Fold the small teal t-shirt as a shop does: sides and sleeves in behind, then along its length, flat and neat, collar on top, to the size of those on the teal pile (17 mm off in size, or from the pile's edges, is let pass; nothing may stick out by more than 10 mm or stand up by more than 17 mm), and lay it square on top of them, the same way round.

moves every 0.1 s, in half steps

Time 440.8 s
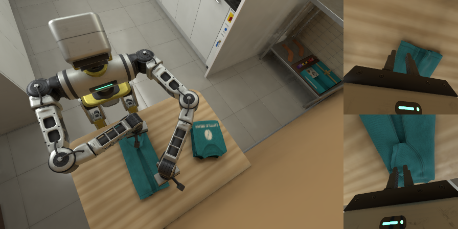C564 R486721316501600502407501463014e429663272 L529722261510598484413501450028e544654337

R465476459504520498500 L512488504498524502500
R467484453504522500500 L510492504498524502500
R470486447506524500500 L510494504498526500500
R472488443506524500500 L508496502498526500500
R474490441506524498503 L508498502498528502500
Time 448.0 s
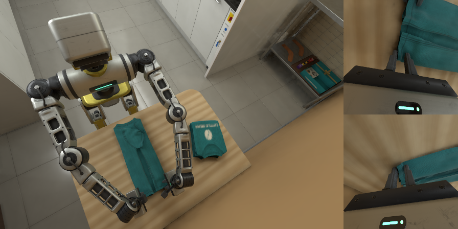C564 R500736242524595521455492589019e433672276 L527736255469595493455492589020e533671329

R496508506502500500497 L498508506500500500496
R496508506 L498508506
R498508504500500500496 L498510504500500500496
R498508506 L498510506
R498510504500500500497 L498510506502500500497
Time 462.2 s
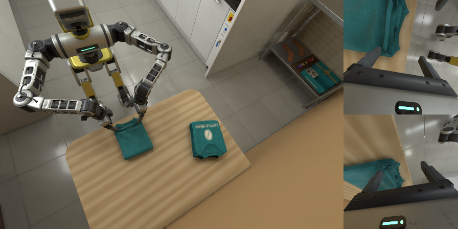C564 R451728338531595508455507589102e363685341 L479728351475595480455507589103e517680430

Re502512500 Le498514498
R500502500
Re502508500 L500502500e500510500
hold
hold
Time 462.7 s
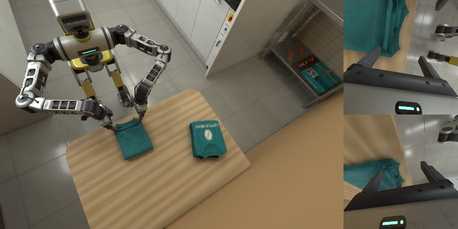C564 R451728338531595508455507589102e363688341 L479728351475595480455507589103e517683430

hold
hold
R502504498 L500504500
R502508494494500498500 L504508496494500496500
R504514490490500494500 L506514492490502494500
R504516490490500494500 L506516492488502494500
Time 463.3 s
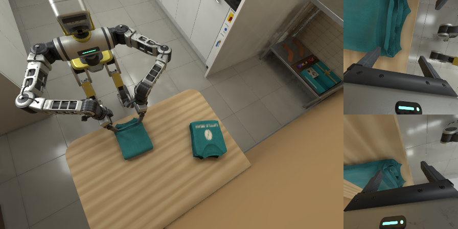C564 R452729336533594504455512589102e362688341 L480729351477594476456512589103e517684431

R504516490490500494500 L504516492490500494500
R502514496490500494500 L504516496490500494500
R500516498490500496500 L502516498490500496500
R500516500492500496500 L500516500492500496500
R500516500494500496500 L500514500494500496500
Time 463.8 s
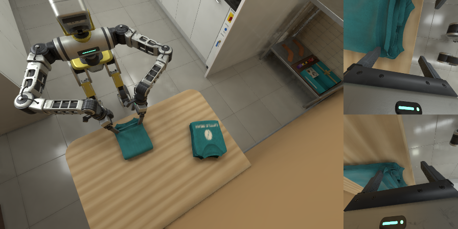C564 R452734335537593495456522587102e360690341 L481734349481593468457522587103e519686434

R500516500494500496500 L500514500494500496500
R500514500494500498500 L500516500496500498500
R500508500 L500510500
hold
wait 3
R500502500
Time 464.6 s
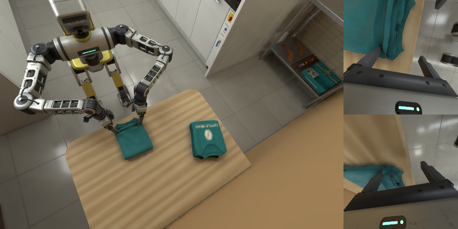C564 R452737335538592492456526586102e359692341 L481737349483592465457525587103e520687435

L500502500
R502504498 L500504498
R502504498 L498506498
R502504500 L498506498
R502504500
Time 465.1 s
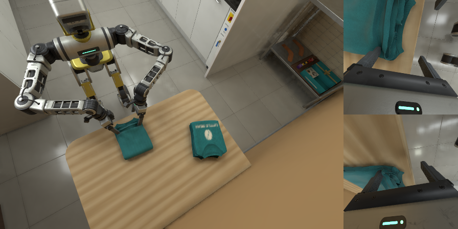C564 R453737335539592492456526586102e359692341 L480738349483592465457525587103e519687434

L500504498
hold
L500502500
hold
L500500500500500500500
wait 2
L500502500500500500500
hold
R498502502 L498502502
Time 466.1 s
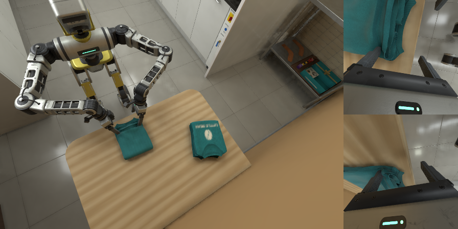C564 R453738335539592492457526586102e359692341 L480738349483592464457526587103e519688434

R498504504 L496504504
R498504506 L496504504
R496504506 L496504506
R496504508 L494504508500498500500
R496504510500498500500 L494504508
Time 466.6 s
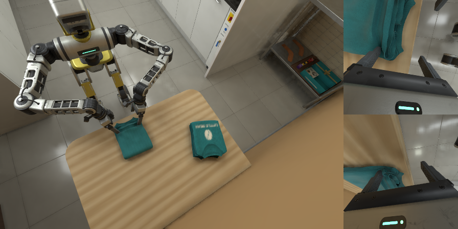C564 R452738336539592491457526586103e359692341 L479738350484592463457527586104e520688435

R494506510 L494506510
R494506512500498500500 L492506512500498500500
R494508512500498500500 L490506516
R492508514500498500500 L490508516500498498500
R492508516498498500500 L490508516500498498500
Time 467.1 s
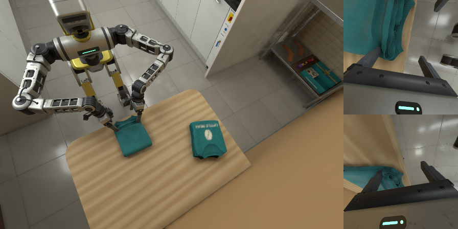C564 R450738339540591490455529585103e356693341 L477739354485591461456529585104e521688437

R492510516498498500500 L490508516500498500500
R492510516500498500500 L491510518500498500500
R490510516500498500500 L491510518498498498500
R490512516500498500500 L489510518
R490512516500498500500 L489512518500496500500
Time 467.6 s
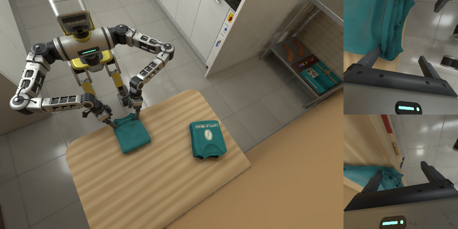C564 R448739343542590488455533583103e354693341 L475739358488590458455533583104e522688440

R492512516500498500500 L491512518500496500500
R492512516500498500500 L491512518502498500500
R492512516500498502500 L490512516502498500500
R492514514502498502500 L492512514502498500500
R492514514502498502500 L492512514502498500500
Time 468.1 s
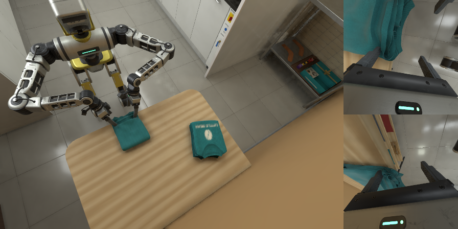C564 R447740347544588485454537581103e351694341 L472740362490588454453536581104e523688442

R494512512502498502500 L494512512502500500500
R494512512502498502500 L494512512502500500500
R494512510 L494512510
R494512508502500502500 L494512510504498502500
R496512506
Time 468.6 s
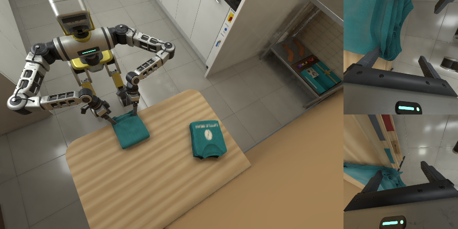C564 R446740349546587483454539579103e350694341 L471740364492587452453539579104e523689444

L498512506504500502500
R498512504
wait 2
L500510504
hold
R498508502504498504500 L500506504
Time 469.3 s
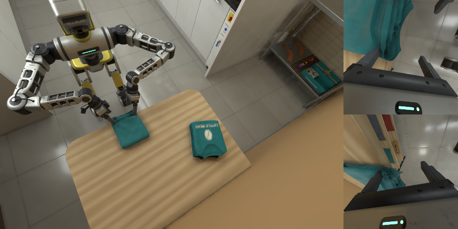C564 R445740349546587483454540579103e350694341 L471740364492587452454539579104e523689444

R498500500 L502498502504498500500
R498492498500500502503 L504492500502498498503
R500488496496500498500 L504488498496500496500
R502488494490500494500 L504488496488500494503
R502492492484500490500 L506492494484500490500
